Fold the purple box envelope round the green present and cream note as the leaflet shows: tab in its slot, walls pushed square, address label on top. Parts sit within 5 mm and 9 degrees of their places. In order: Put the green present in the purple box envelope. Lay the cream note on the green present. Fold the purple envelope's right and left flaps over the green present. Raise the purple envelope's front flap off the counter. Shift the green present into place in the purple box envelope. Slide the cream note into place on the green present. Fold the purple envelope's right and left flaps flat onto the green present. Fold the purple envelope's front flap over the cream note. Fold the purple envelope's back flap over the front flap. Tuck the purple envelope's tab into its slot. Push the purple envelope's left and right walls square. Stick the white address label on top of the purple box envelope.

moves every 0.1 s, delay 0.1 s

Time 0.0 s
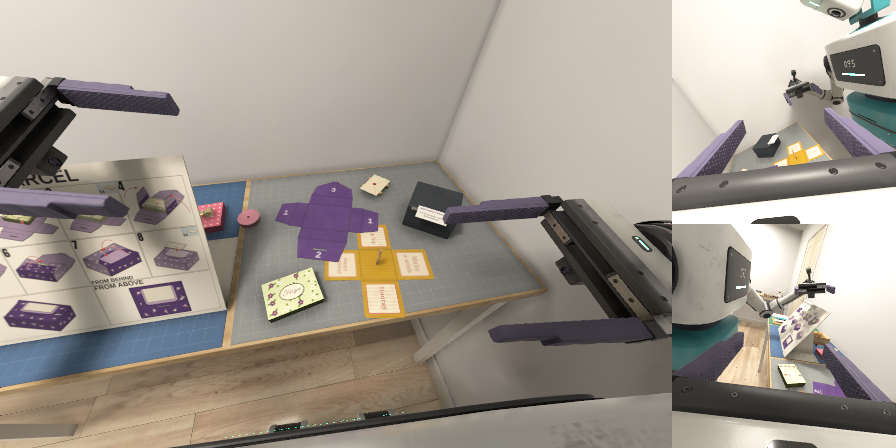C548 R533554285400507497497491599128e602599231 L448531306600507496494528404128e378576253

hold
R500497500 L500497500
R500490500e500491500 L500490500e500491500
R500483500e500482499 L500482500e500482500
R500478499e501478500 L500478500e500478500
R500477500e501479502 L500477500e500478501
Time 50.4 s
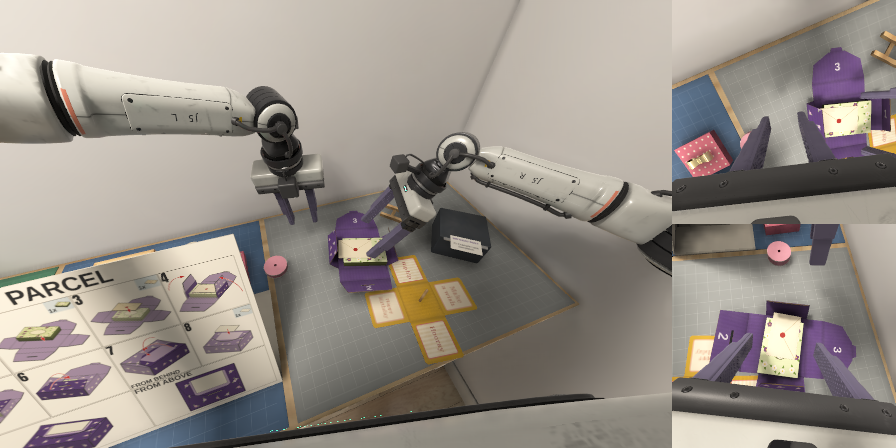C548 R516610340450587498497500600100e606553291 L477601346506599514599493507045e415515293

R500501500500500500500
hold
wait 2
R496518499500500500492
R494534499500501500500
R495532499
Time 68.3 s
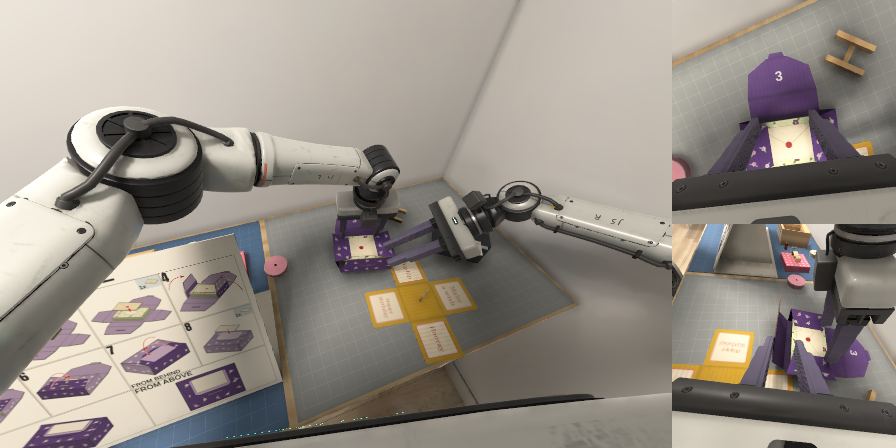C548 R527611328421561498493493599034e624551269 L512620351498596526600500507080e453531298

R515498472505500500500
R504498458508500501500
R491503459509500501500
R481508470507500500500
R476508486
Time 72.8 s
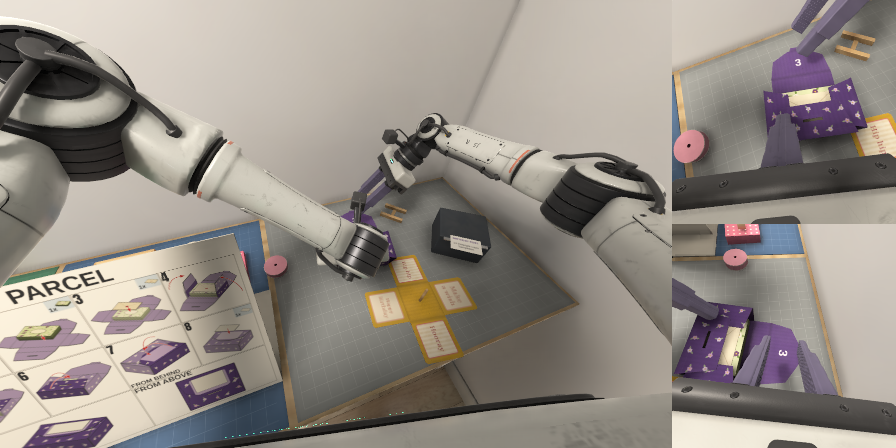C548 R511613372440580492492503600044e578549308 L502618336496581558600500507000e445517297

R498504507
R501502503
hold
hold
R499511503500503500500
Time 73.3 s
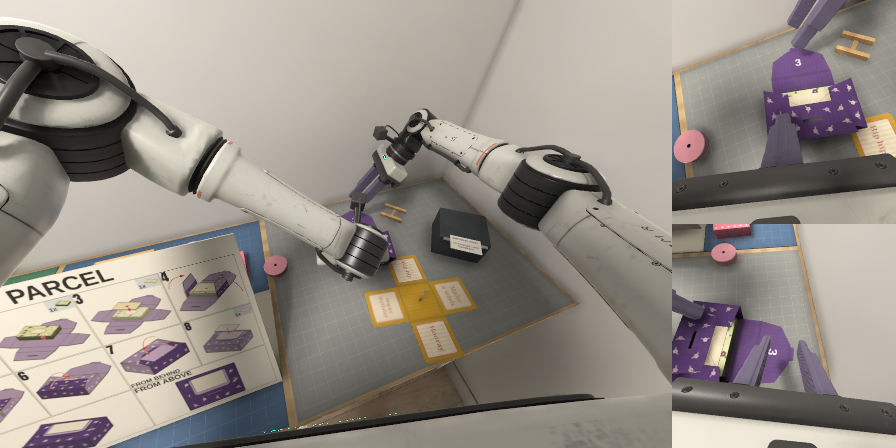C548 R509615376443582491492505600044e567549310 L502618336496581558600500507000e445517297

R497525505500507500500
R497529504500507500500
R499523502
R500514500
R500506498
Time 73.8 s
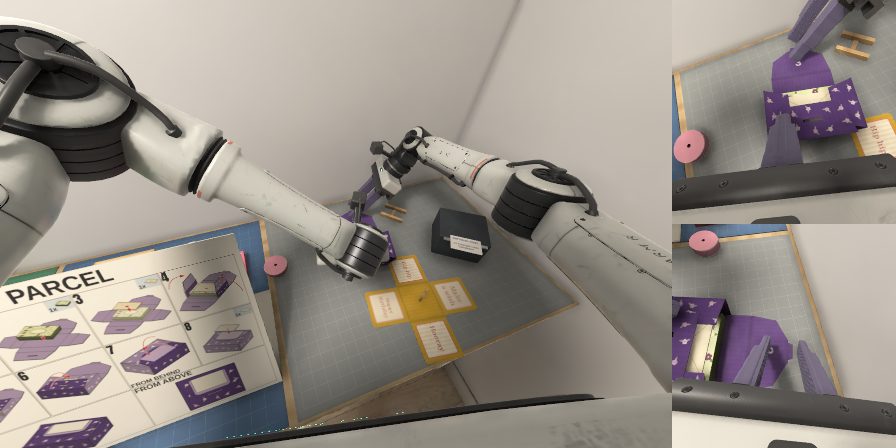C548 R509625377443582496500505600044e566554309 L502618336496581558600500507000e445517297

R500502497
R500502495
R500502495
hold
hold
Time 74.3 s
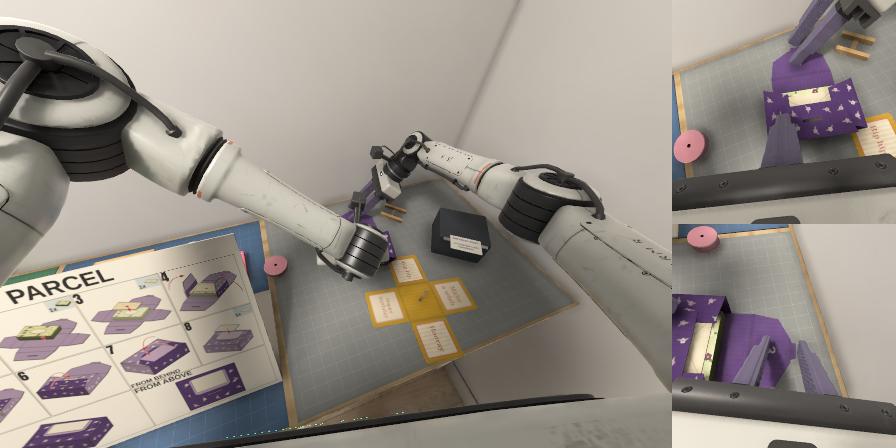C548 R508626376442582497501504600045e569555308 L502618336496581558600500507000e445517297

R500502498
R500501498
R500499498
R500498498
R500497498
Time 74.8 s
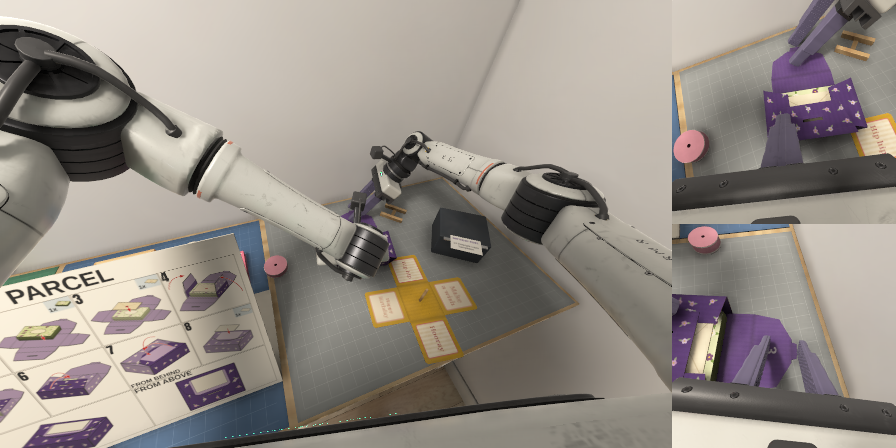C548 R509626376442582497501504600045e570555308 L502618336496581558600500507000e445517297

R500498501
R500500504
R499502504
R500504502
R501504498
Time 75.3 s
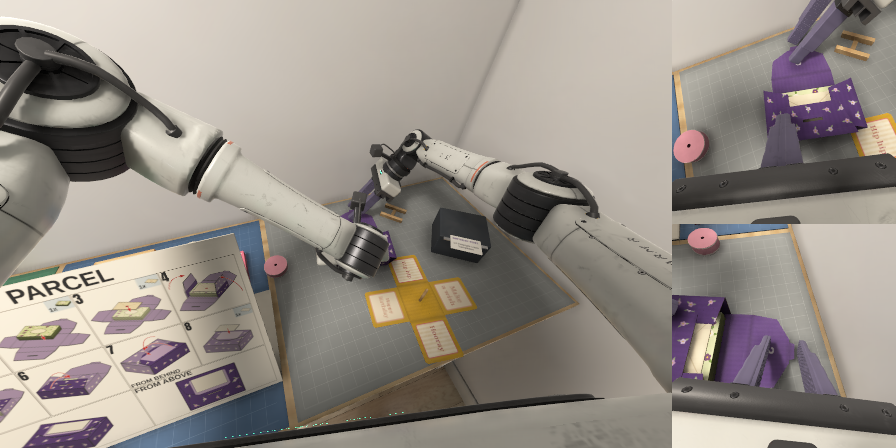C548 R508626377442582496500505600044e567554309 L502618336496581558600500507000e445517297

R501502495
hold
hold
hold
R500500498498500500500
R500499498497500500500
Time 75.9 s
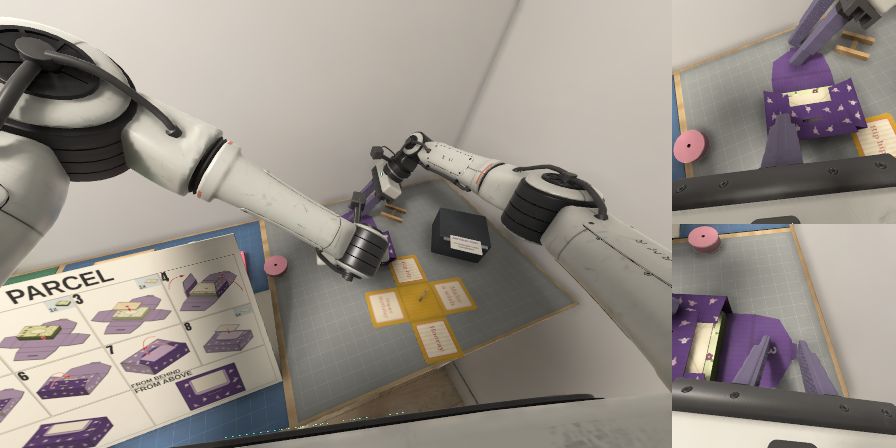C548 R509626376442582497501504600045e570555308 L502618336496581558600500507000e445517297

R500497498
hold
R500500497505500499500
R500502495511500499500
R500502493510499500500
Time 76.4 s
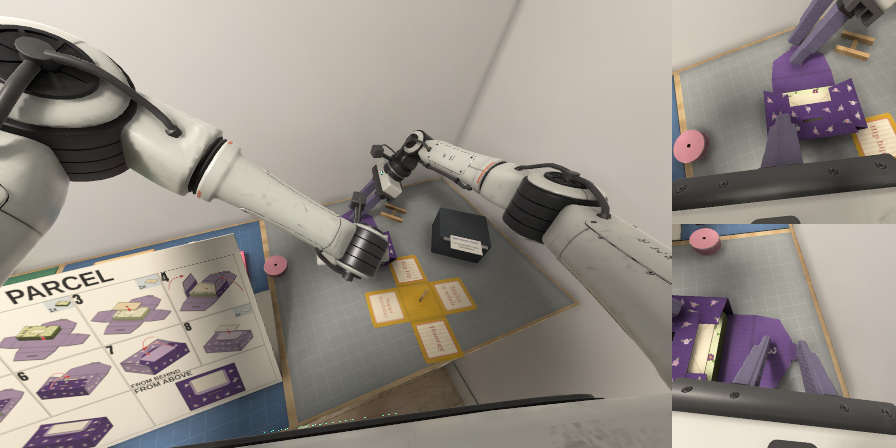C548 R509625376443582499501503600045e573554308 L502618336496581558600500507000e445517297

R500503491505499501500
R499504490
R499504491498499500500
R500504494496499500500
R499504495495499500500
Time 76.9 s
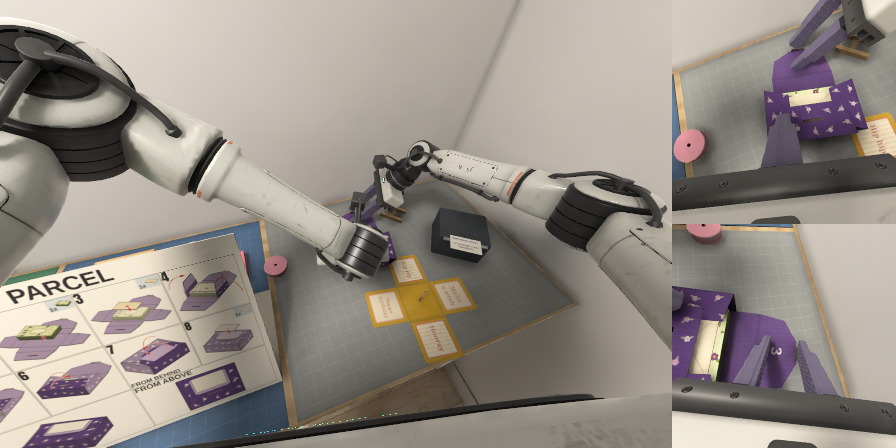C548 R509625373442581508501492600044e584554304 L502618336496582558600500507000e445517297

R499503501495499500500
R499502508496499499500
R499502510494500499500
R499502505491500500500
R499501499493500500500
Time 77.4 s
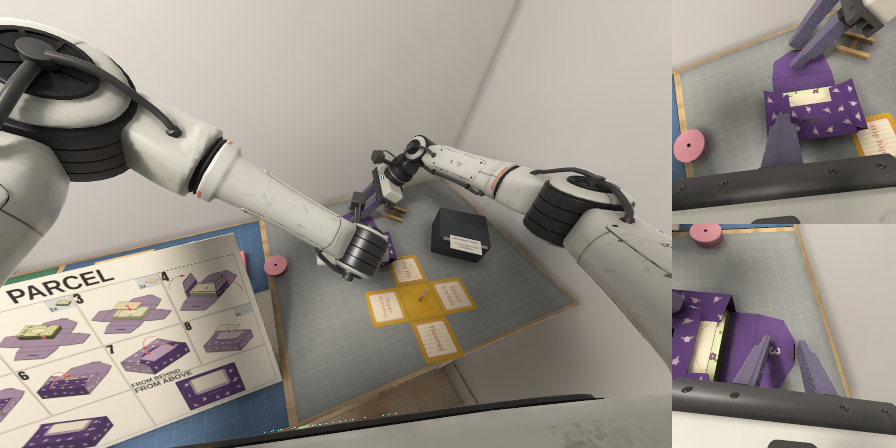C548 R509626374443582501500499600044e576555307 L502618336496581558600500507000e445517297

R500501496
R500502496
hold
hold
R500502499499500500500
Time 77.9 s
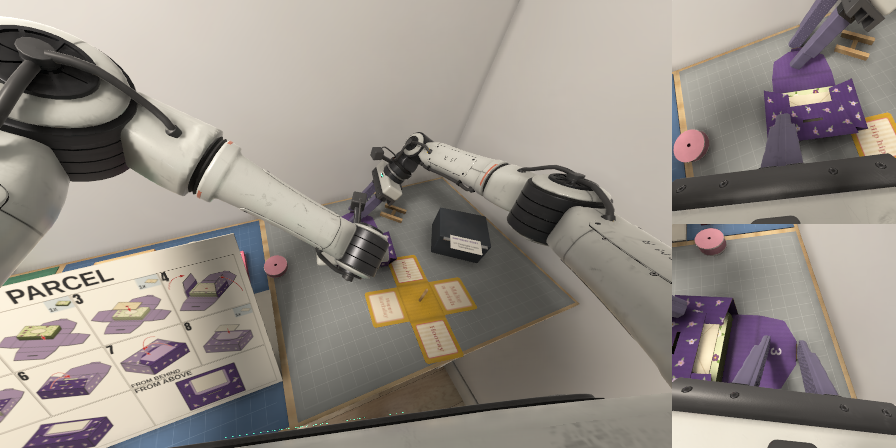C548 R509626374443582495501507600045e572555308 L502618336496582558600500507000e445517297

hold
R500501499 L500505501
R500499498
R500497498 L500505502
R500496499
R500493498 L500505502
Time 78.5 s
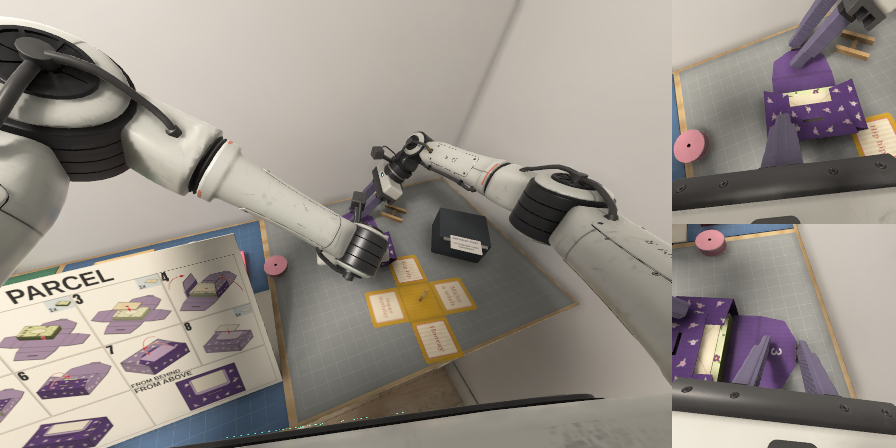C548 R509625373443582495501507600045e573554308 L502618336496582558600500507000e445517297

R500489497
R501487496 L500505502
R501487494499498500500
R501487492499497500500
R501487489499497500500 L500505501
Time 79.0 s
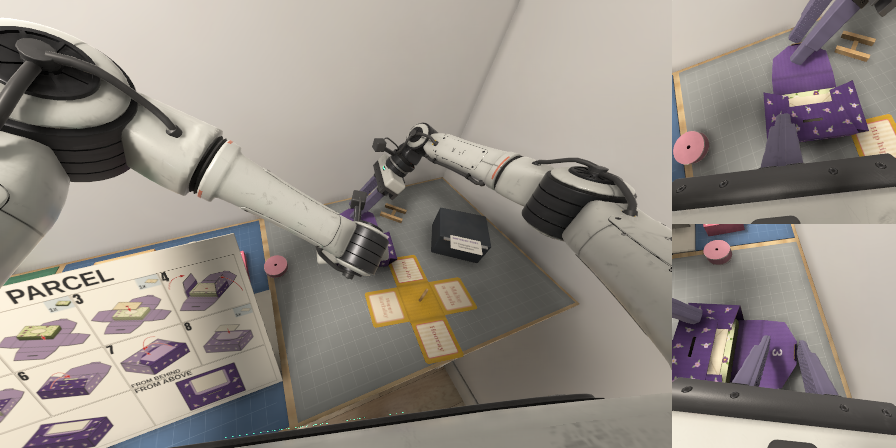C548 R509620373443582495501507600045e576551308 L502618336496582558600500507000e445517297

R501491485499497500500
R502496482499497500500
R502503480499497500500e517497494
R502512477498497500500
R503520475496497499500
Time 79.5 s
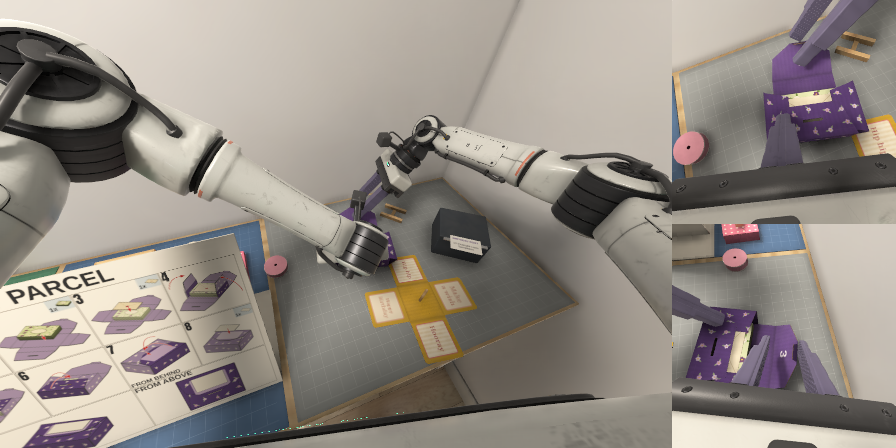C548 R510613367442581494496504600046e585548305 L502618337496582558600500507000e445518297

R503528473495496498507
R503531474
hold
hold
hold
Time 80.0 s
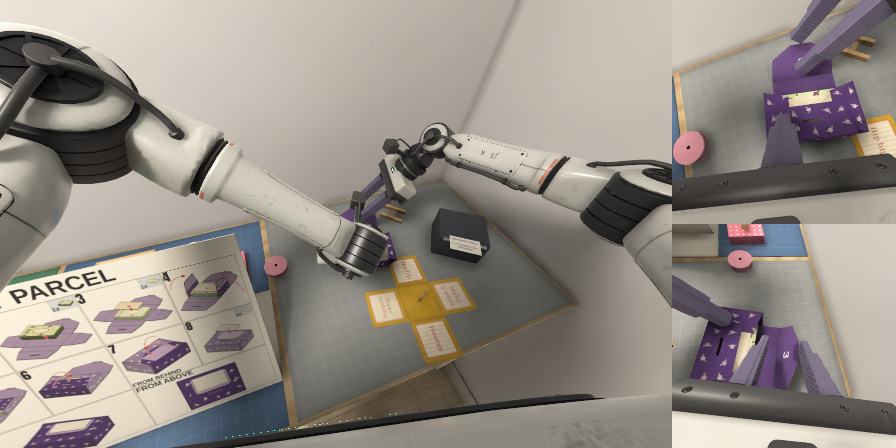C548 R510613364439579500495497600049e592549303 L502618337496581558600500507000e445518297

hold
hold
R502522486
R501513493
R500504501
R500497507494498497500
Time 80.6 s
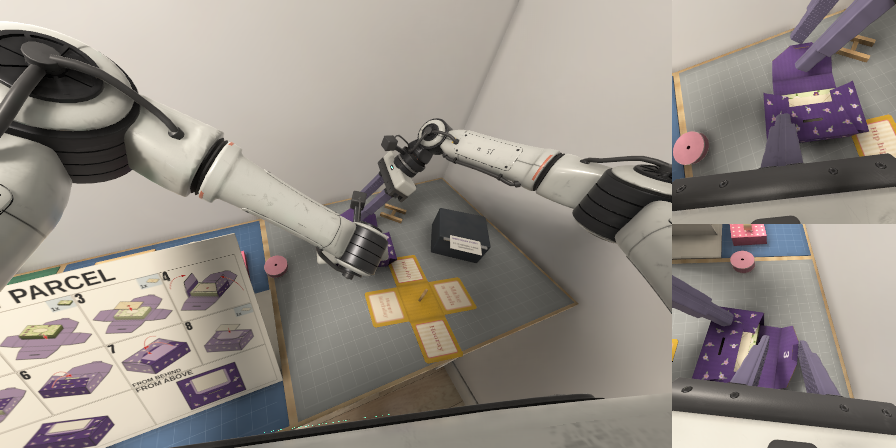C548 R510612364441580495493502600047e589548304 L502618337496581558600500507000e445518297

R499497514
R498499519
R498508519
R498515517
R499512511
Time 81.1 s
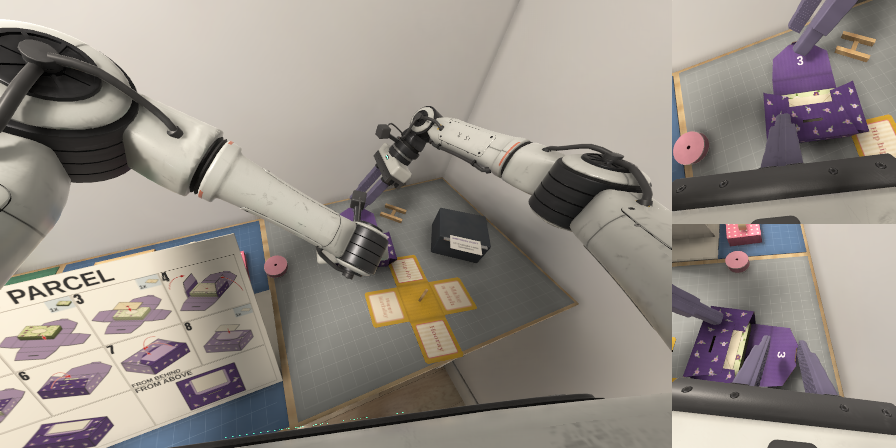C548 R510612371443581489492507599044e575548309 L502618337496582558600500507000e445518297

R500505504
hold
hold
hold
hold
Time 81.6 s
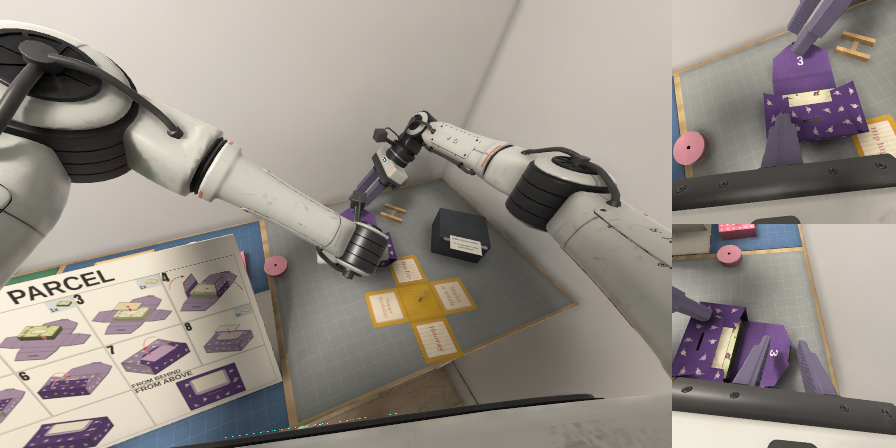C548 R509615373443582490492507599044e569549310 L502618337496582558600500507000e445518297

R501501501
R501502502
hold
hold
hold
R500509498500501500500
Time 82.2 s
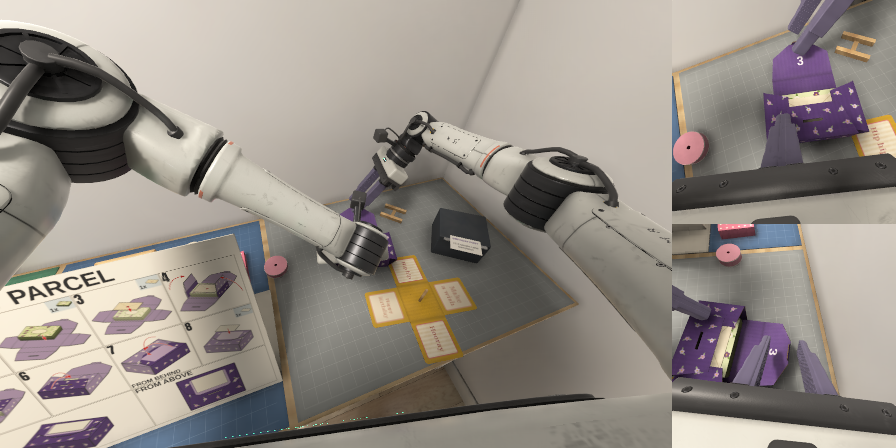C548 R509615374443582490492507599044e569549310 L502618337496582558600500507000e445518297

R500517497
R501517497
R500513497
R501508496
R501502496
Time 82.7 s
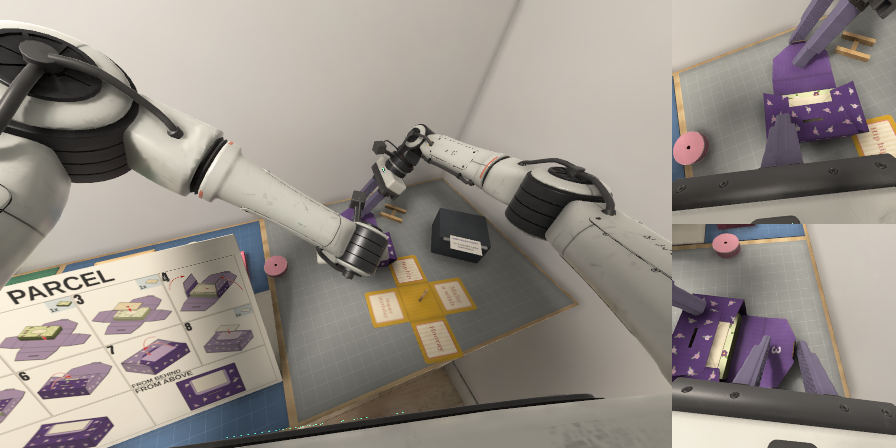C548 R509622372443582490493507599044e571553309 L502618337496582558600500507000e445518297

R501496495
R501492494
R501489492
R501489489
R501491487
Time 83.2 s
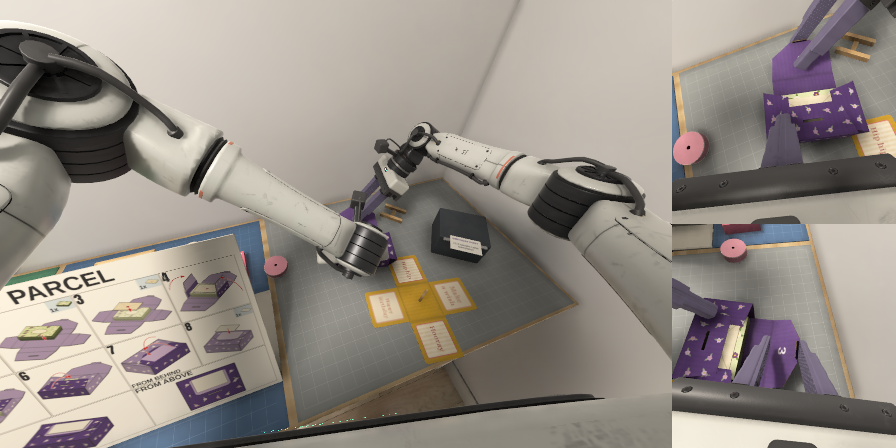C548 R510618368443582491493507600045e578551307 L502618337496582558600500507000e445518297

R501493486499500500500
R501494485
R501495485
R501498487
R501503491
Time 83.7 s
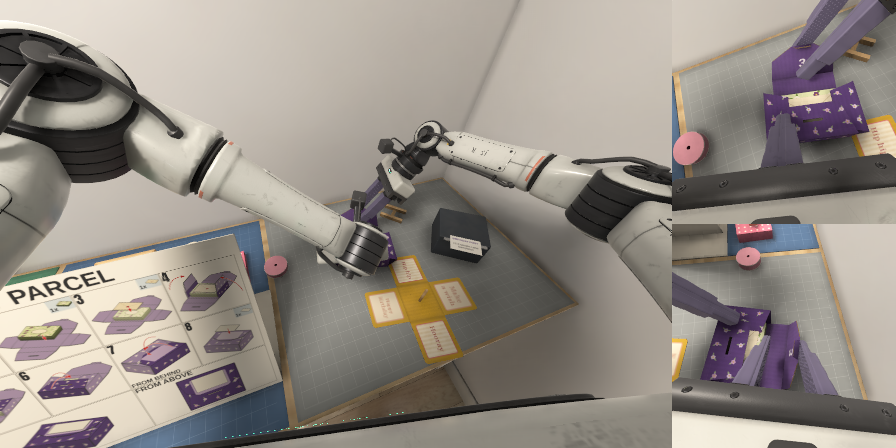C548 R510614360443582491493507600045e588549304 L502618337496581558600500507000e445518297

R500513494
R500519496
R500510496500500501500
R501495494500500503500
R501487490499501505500
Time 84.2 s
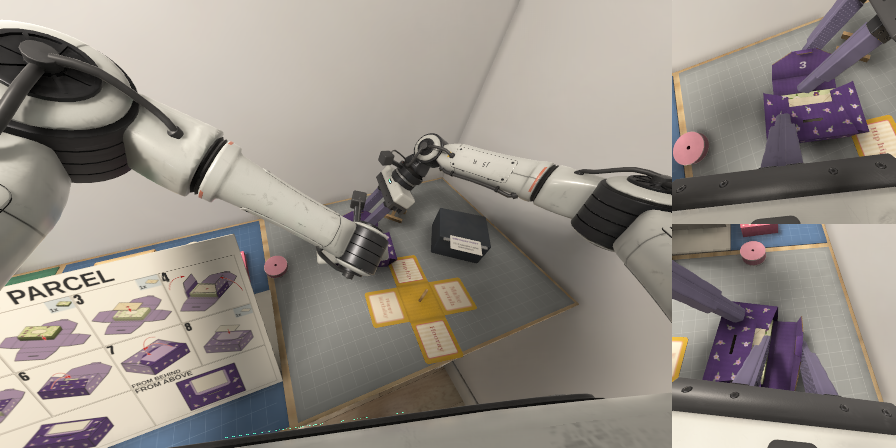C548 R511619357442581491493507600045e591551302 L502618337496582558600500507000e445518297

R501485486499501506500
R501486482499500508500
R501489479499500510500e524501484
R501494476499501510500
R502498475499500509500
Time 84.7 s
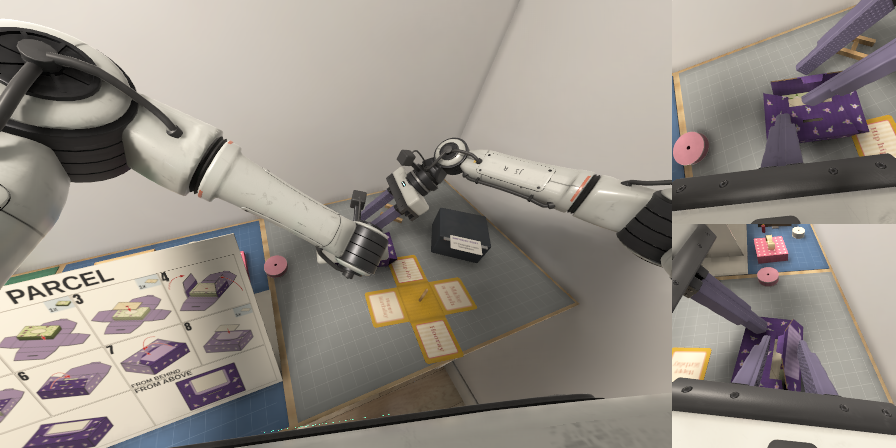C548 R511612349432573491493507600045e602551296 L502618337496581558600500507000e445517297

R502502478499500505500
R501506482499500502500
R500508488
R501509494
R501507497
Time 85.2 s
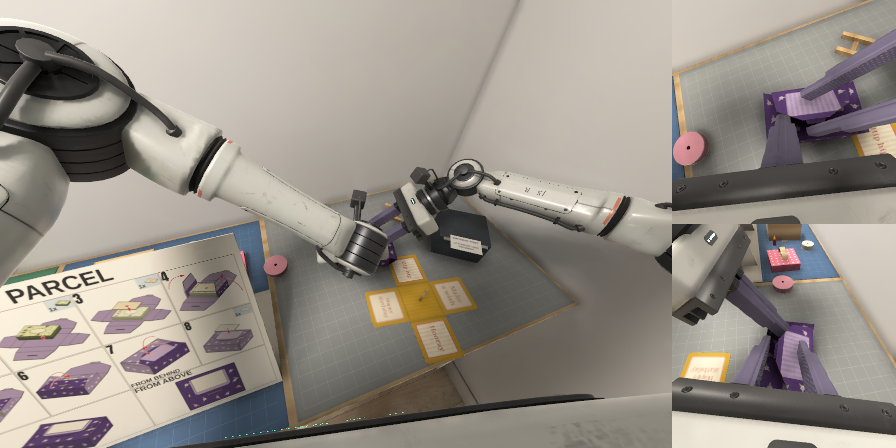C548 R512613338426566491494506600045e610553288 L502618337496581558600500507000e445517297

hold
hold
R500505501
R500504504
R500504506
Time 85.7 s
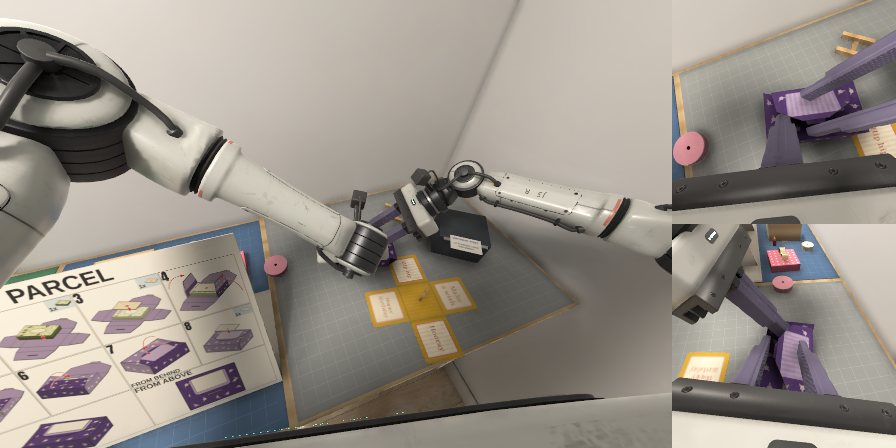C548 R512613338425566491494506600045e610554288 L502618337496581558600500507000e445517297

R500505506
R500505503
R500506501
hold
hold
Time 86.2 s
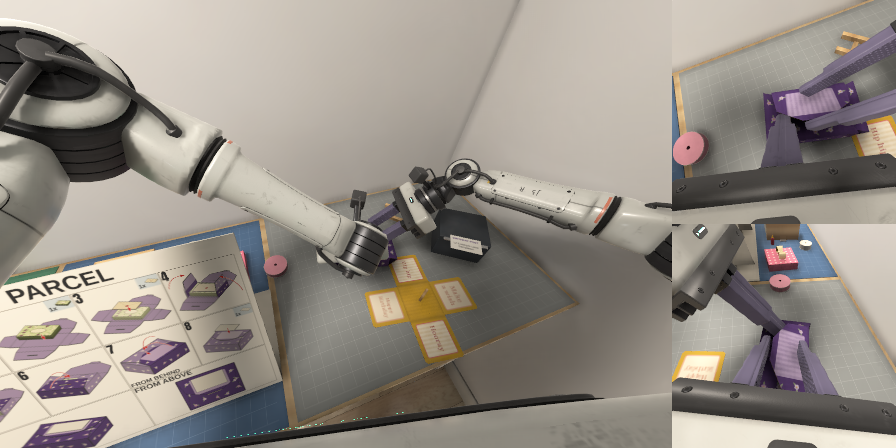C548 R511614340425566491493506600045e608554289 L502618337496581558600500507000e445517297

hold
hold
R501505499
L499505500500500500500
R501505500 L499505500506500501500e504511502
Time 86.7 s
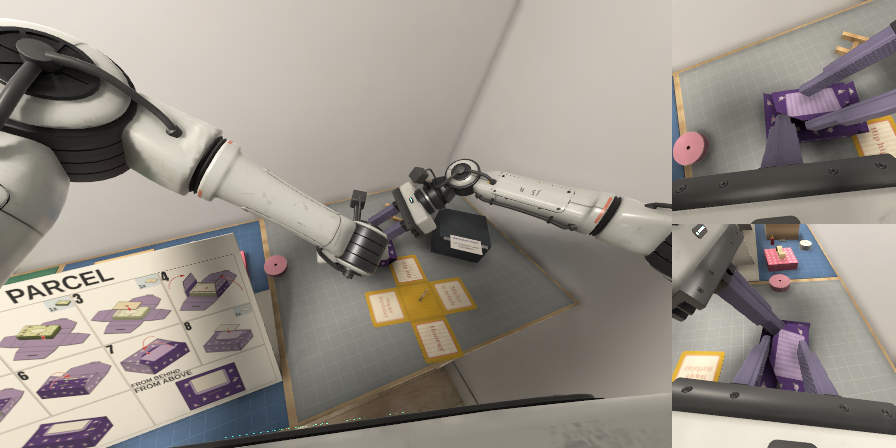C548 R511614340425566491493506600045e608554289 L502618337496581558600500507000e445517297

R501505501 L499504499512499501500e504521504
R501506502501500499500 L499504499513500501500e504524504
R500506502504500499500 L500504499511500501500e505522503
R500506502505500499500 L501505499506500501500e505514501
R500507503503500499500 L501505499e503506500
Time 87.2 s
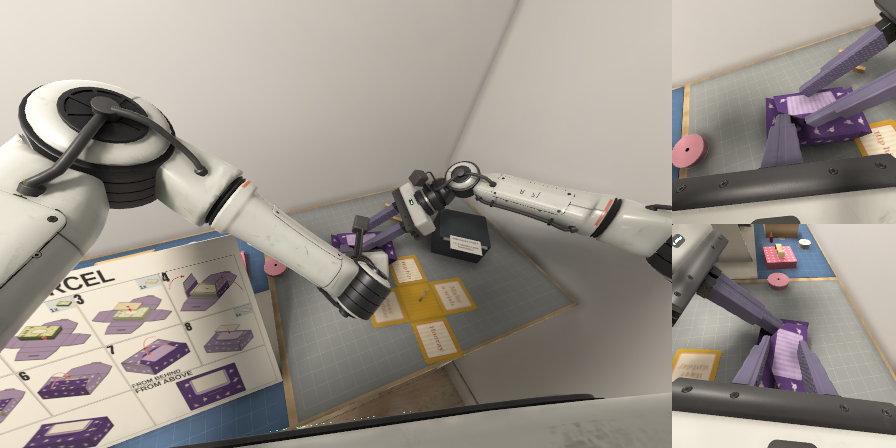C548 R511615341425566494493501600045e609555289 L502618336495566575600499507000e447526298

R501507503 Le500502500
R501507503
R501507501
R501508499498500499500
hold
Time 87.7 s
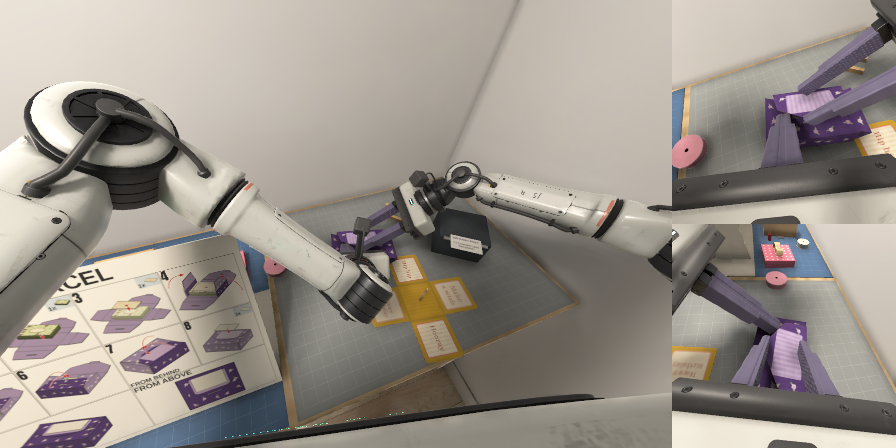C548 R511615342425566496493499600046e609555289 L502617337495566575600500507000e448526298

hold
R501507500
R501504500500500499500
R501502500501500499500
R501501501501500499500
R501501502501500499500
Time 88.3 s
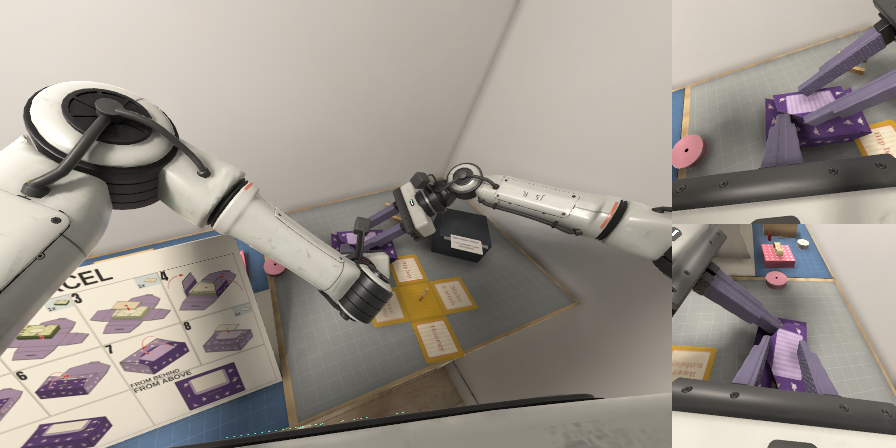C548 R511614342425566497493497600045e610554288 L502617337495566575600500507000e448526298

R501503502
R500504502
R500504501
hold
hold
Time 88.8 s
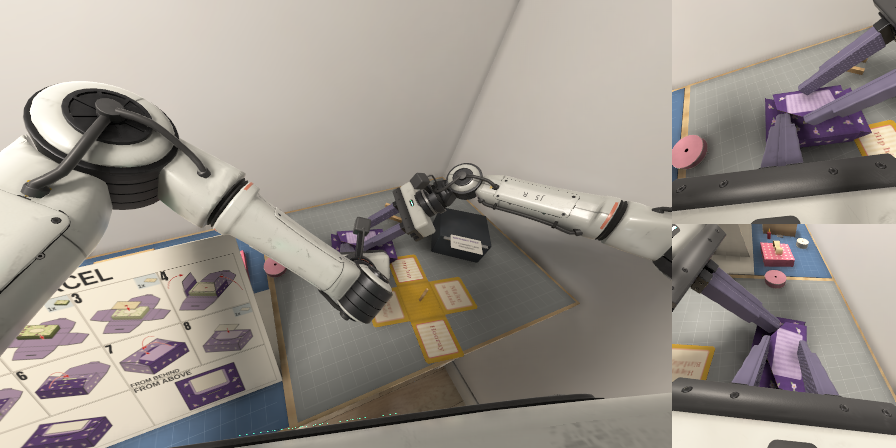C548 R511615342425566498493495600045e610554288 L502617337495566575600500507000e448526298

R500501501500500500500
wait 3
R500500500500500500500
hold
R500501501
hold
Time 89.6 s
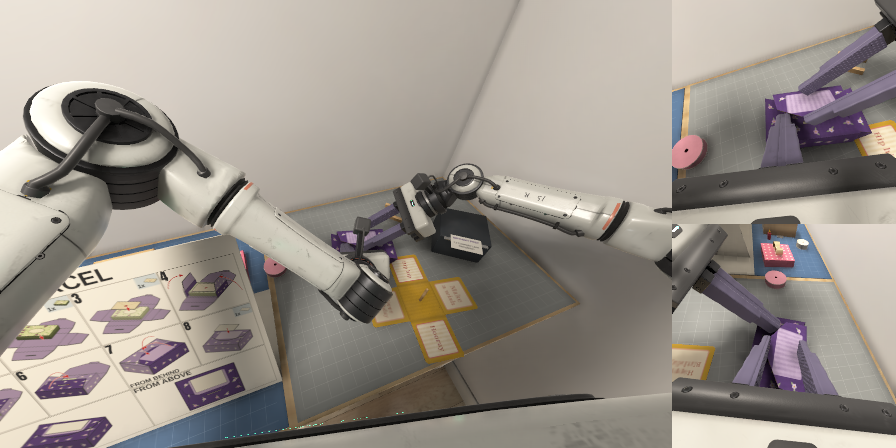C548 R511614342425566499493495600045e610554287 L502617337495566575600500507000e448526298

R500501501500500500508
hold
hold
hold
R500501500
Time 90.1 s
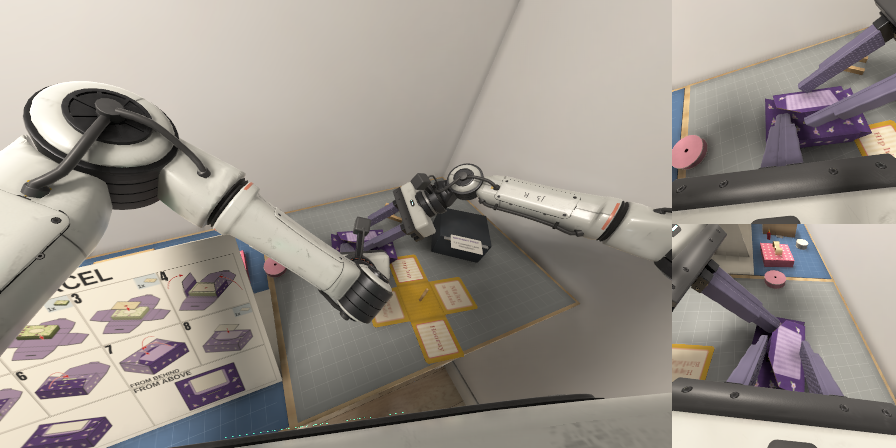C548 R511615342425566499493494600053e610555287 L502617337495566575600500507000e448526298

R500503500498500499500
R500505499
R500506499498500499500
hold
hold
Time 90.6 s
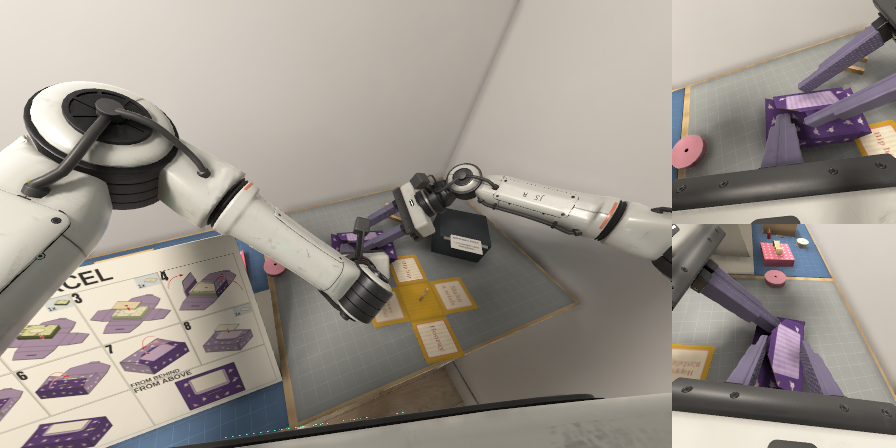C548 R511615342425566498493496600053e610555288 L502617337495566575600500507000e448526298

R500504500
R500504500499500499491
R500499496491500499500
R501492491478500498483
R501490489477499498500
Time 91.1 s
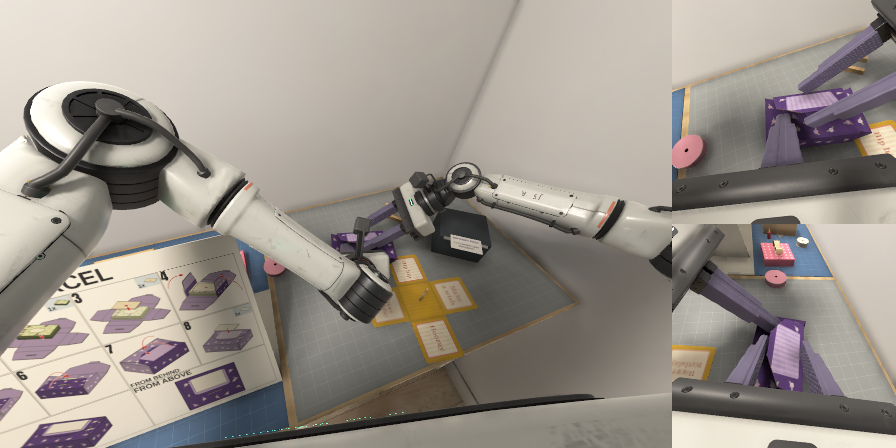C548 R511614342426567495494501600053e609555289 L502617337495566575600500507000e448526298

R501499489485499498491
R500501494493500499500
hold
R500501501
R500502503
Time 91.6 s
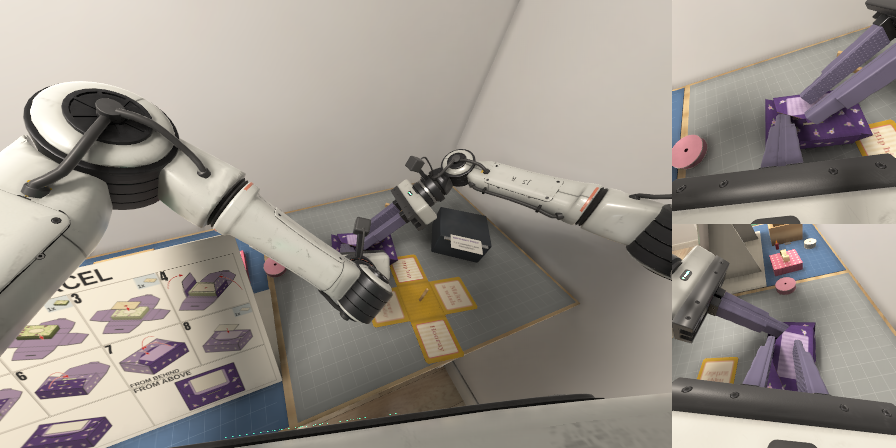C548 R512612338427565479494523597030e605554292 L502617336495566575600500507000e448526298

R500502504502500500500
R499503504504500500500
R500503504506500500500
R500504503508500501500
R500505503510500501500
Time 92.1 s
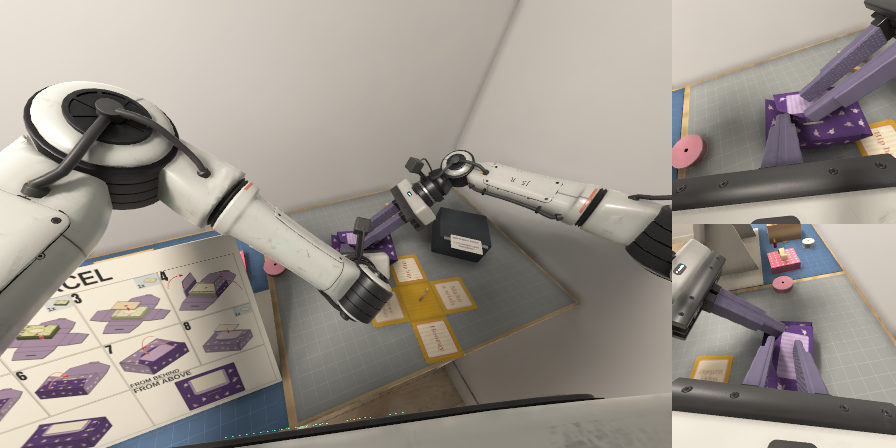C548 R511612340427566482493520598030e605554292 L502617336495566575600500507000e448526298

R500505501511500501500
R500505500511500501500
R500505499510500500500
R500504500507500500500
R500502500
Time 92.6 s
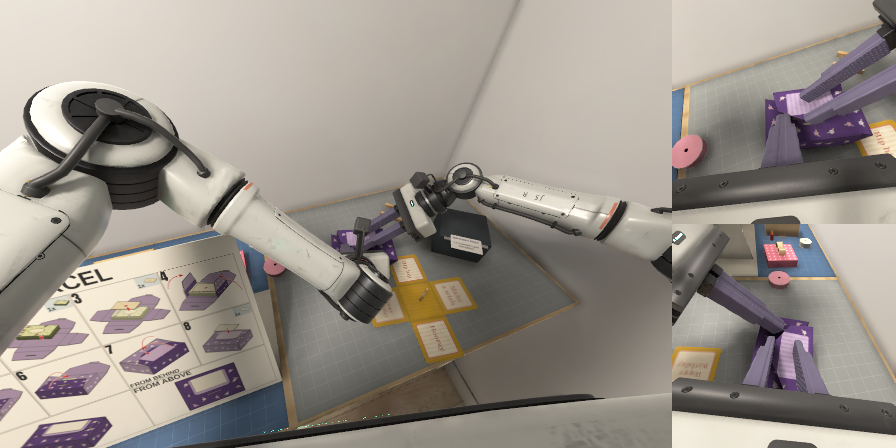C548 R512615340426567496493498600030e610555287 L502617336495566575600500507000e448526298

hold
hold
R500501498502501500500
R500501497504501500500
R501503497506501500500
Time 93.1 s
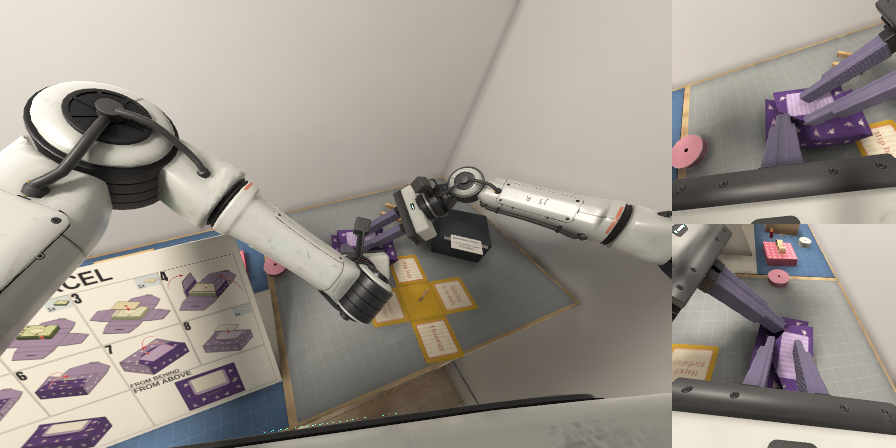C548 R512615340426567499494494600030e611555286 L502617336495566575600500507000e448526298

R500504499507500501500
R500503500
R500502501502500500500
hold
hold
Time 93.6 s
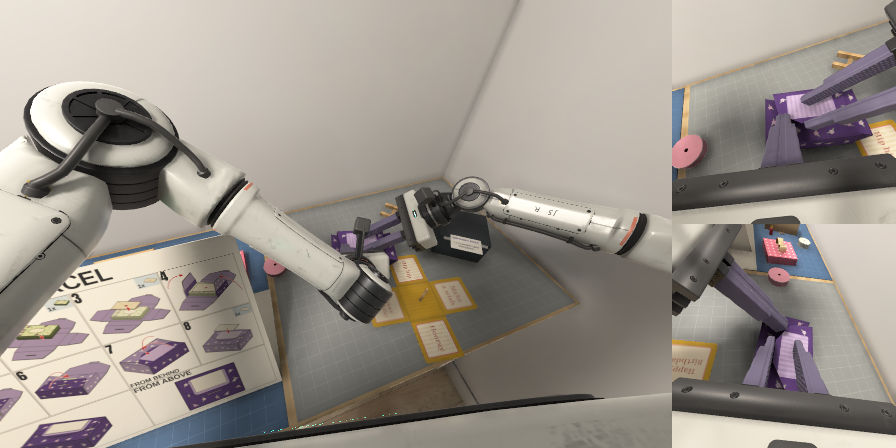C548 R512616339425566505494485599030e614555283 L502617337495566575600500507000e448526298

R500502502498500500500
R500502502496500500500
R500502502493500499500
R500502502488500498500
R500501501486500499500
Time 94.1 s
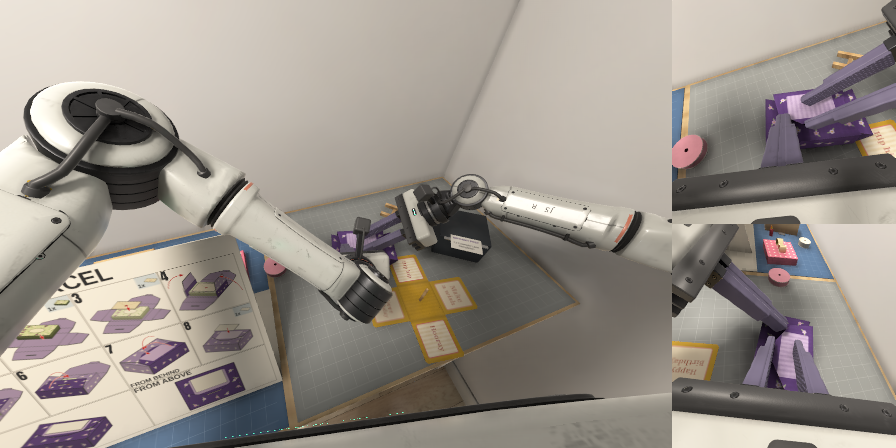C548 R512616339425566501494491599030e612555285 L502617337495566575600500507000e448526298

R499502500487500499500
R500503500492500499500
hold
hold
hold
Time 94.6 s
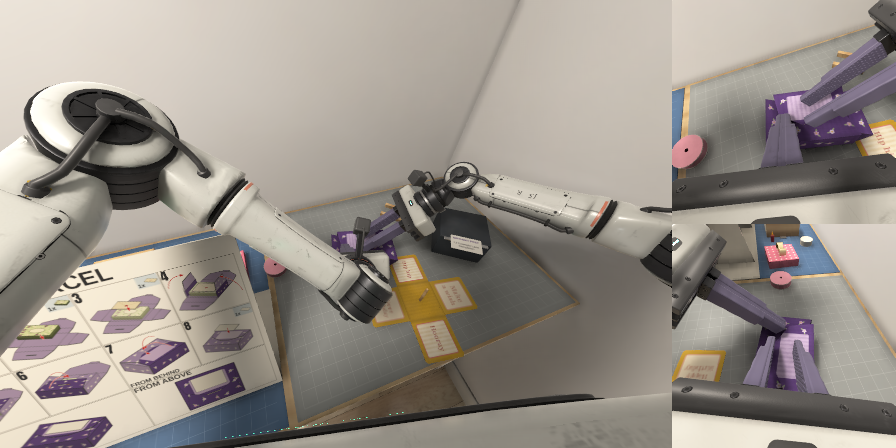C548 R512616339426566490494508599030e608556289 L502617337495566575600500507000e448526298

R501497502504500499514 L499496499493501500500
R506491503508500496500e509486496 L497489500487501500500
R522489504507500486500 L487488505485501500500
R539495503504499476500 L477494508485500501500
R547502503502499470500 L472502510490500503500
